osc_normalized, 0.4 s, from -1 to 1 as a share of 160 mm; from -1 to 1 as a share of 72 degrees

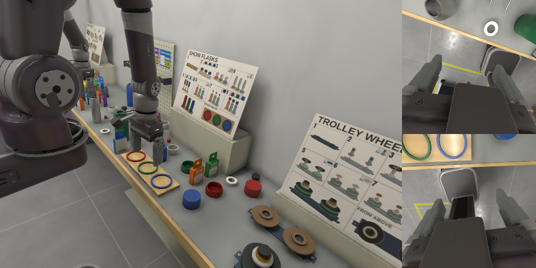R 316 -147 200, 0 0 -100, 0 -100 0, 94. L 425 471 217, 0 0 -100, 0 -100 0, 94. Base. Camera -55 -627 598, 71 53 -46, 64 -77 10

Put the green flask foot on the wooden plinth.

[0.009, 0.004, -0.002, 0.000, 0.000, 0.000, -1.00, 0.009, 0.004, -0.006, 0.000, 0.000, 0.000, -1.00, 0.571, 0.370, -0.079]
